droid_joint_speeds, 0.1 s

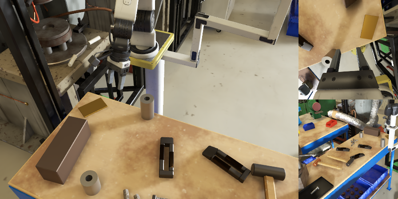R joints -12 -10 144 -18 30 -137, 403 32 148, 31 -9 -95, -29 -96 0, 40. Camera 950 411 726, -64 -29 -71, -40 91 -2

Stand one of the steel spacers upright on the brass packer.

[-0.88, -0.03, -0.11, -0.17, 0.29, 0.67, 0.01]
